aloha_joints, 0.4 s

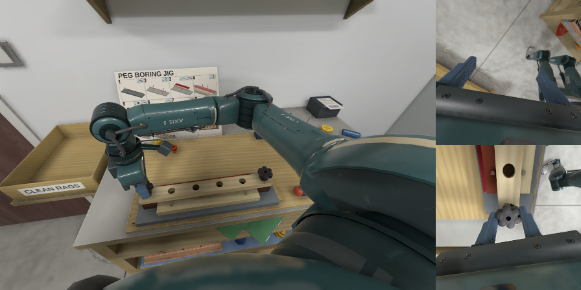R joints 80 22 -82 101 -98 96 1, 424 -41 110, 0 0 -100, -97 24 0, 40. L joints 48 113 -31 107 110 -103 5, 271 513 289, 0 0 -100, 0 -100 0, 110. Torso joints 422. Base. Head -36 42. Camera 97 -49 496, 60 -44 -67, -59 -81 0
[0.835, 1.969, -0.546, 1.870, 1.928, -1.795, 0.082, 1.00, 1.400, 0.388, -1.430, 1.759, -1.708, 1.674, 0.019, 0.36, 0.422, 0.000, 0.000, 0.000, -0.626, 0.731]

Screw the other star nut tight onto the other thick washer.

[0.834, 1.968, -0.545, 1.870, 1.927, -1.795, 0.082, 1.00, 1.369, 0.382, -1.393, 1.758, -1.735, 1.703, 0.863, 0.27, 0.422, 0.000, 0.000, 0.000, -0.625, 0.731]
